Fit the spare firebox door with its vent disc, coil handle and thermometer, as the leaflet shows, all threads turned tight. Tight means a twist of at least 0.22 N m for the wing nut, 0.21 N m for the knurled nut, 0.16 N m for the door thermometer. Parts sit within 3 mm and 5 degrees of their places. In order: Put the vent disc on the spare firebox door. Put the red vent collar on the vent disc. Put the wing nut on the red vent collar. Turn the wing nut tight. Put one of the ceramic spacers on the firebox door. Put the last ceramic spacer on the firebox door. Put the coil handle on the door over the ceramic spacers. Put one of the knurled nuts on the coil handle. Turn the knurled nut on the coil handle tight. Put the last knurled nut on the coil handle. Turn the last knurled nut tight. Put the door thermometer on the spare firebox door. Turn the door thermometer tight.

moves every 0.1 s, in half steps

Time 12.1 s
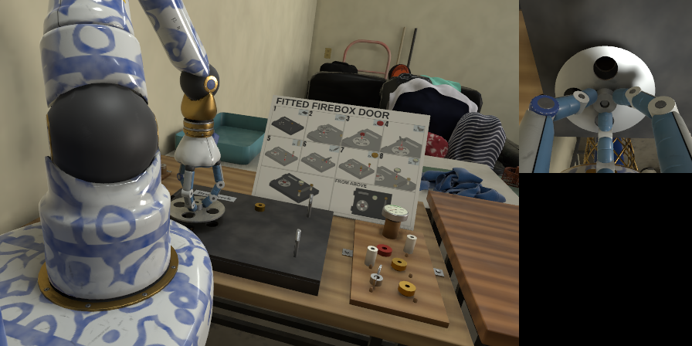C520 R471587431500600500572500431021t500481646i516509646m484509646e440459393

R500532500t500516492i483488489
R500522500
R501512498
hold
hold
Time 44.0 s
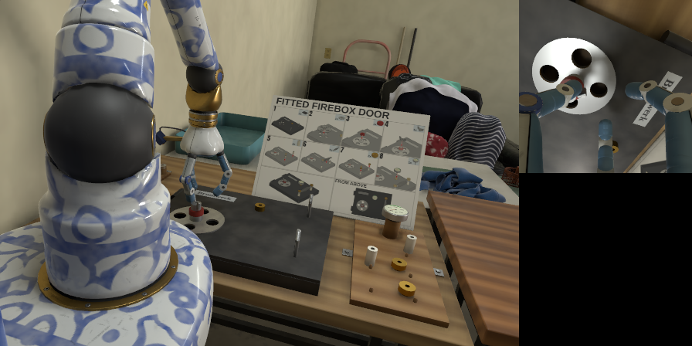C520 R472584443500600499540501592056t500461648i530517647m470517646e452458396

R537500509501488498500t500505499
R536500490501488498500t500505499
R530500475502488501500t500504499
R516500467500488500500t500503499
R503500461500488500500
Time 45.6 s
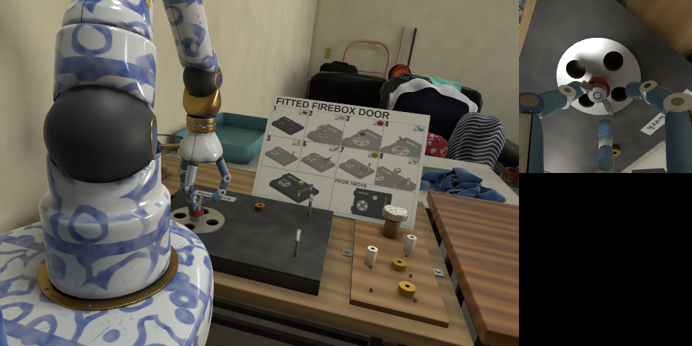C520 R471585433500600500525500597054t500464647i530517647m470517646e455454390

R505500497500572500500
R504500498500588500500
R504500498500588500500t500501499
R504500501500582500500
R503500502500574500500
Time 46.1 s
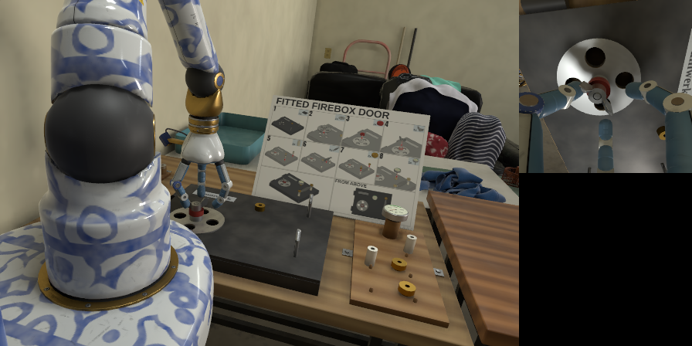C520 R473585432500600500582500557054t500464647i530517647m470517646e450455391

R503498505500566500500t500502499
R503498505502558501500
R504498508502552501500t500503499
R504498508501544498500t500504500
R504498511501538498500t500505500
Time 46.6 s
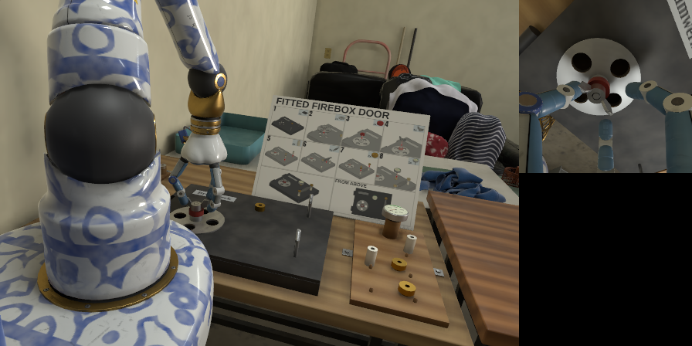C520 R474585431500600499599500512055t500463647i530517647m470517646e447456392

R504498514503532500500
R506500515503526500500t500506499
R506500515503518500500
hold
Rt500507498
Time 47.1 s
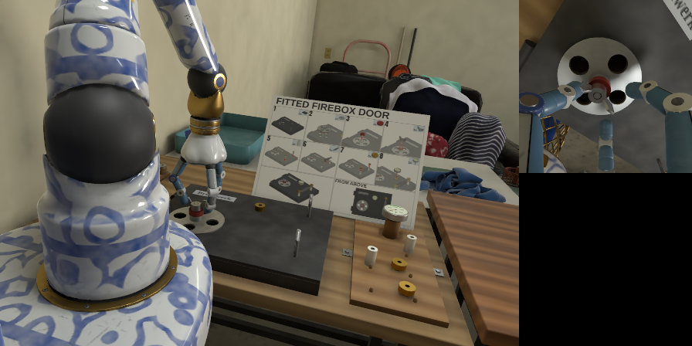C520 R473585430499600499600501497054t500464647i530517647m470517646e446456392

hold
R506498518t500507499i498498500m502499500
R506498512t500510499i493496500m507496500
R503496505t500503499i498499500m501499500e491500495
R502494501t500509498i493496498m506496498e491498493
R503488500t500515495i488493495m512493495e496494486
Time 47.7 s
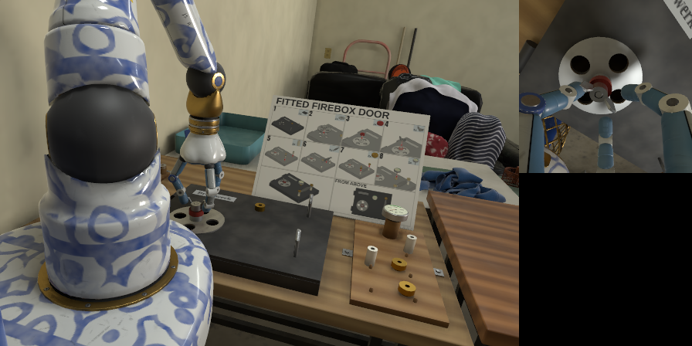C520 R473584430500600500600500495043t500466647i523514646m476514645e445456391

R506468499t500518494i484491493m516491493
R516454500500500500500t500515495i488493495
R552464490500490500500t500509497i492495497m508495497
R590484480500480500500t500505500i495497499m505497500
R615496474500476500500t500491505i511506507m489506507
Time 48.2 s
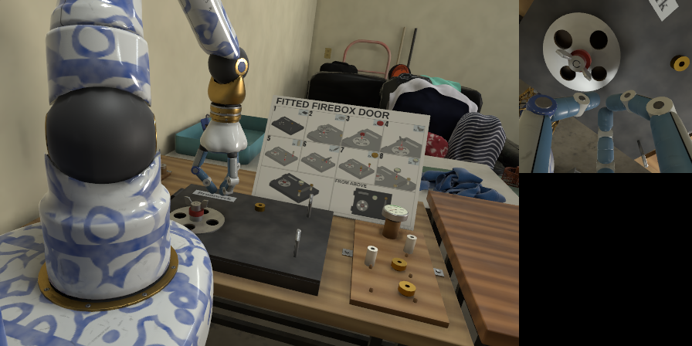C520 R486577427499600501600501504008t500484642i508505640m491505640e450453386

R625498472498474499500t500492505m488507507
R627500469498474499500
R626500470500474497500
R626500470500472497500
R626498470500472497500
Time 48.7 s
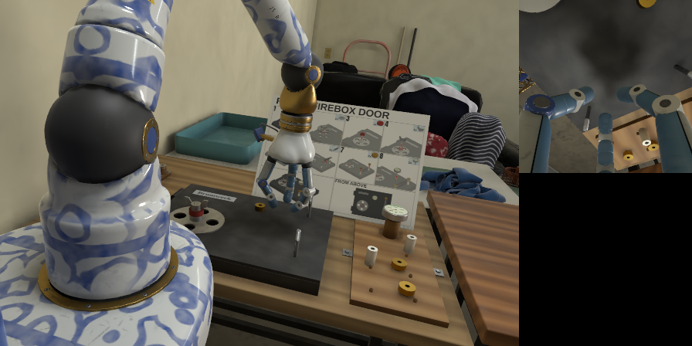C520 R516577420499600500596501526031t500476647i520511647m479512647e468456391

R626498470501472498500
R626500470501472498500
R621506471498474499500
R614512473498478499500e572540516
R593528480500484497500
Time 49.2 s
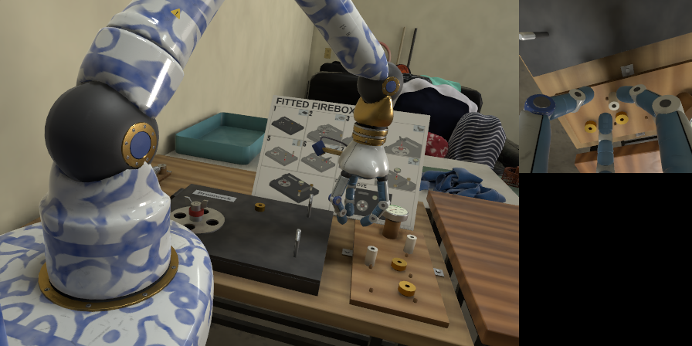C520 R552579412499600499587501550032t500476647i520512647m479512647e488464395

R572542483501490498500
R547546489
R531540494
R514522498
R506508499
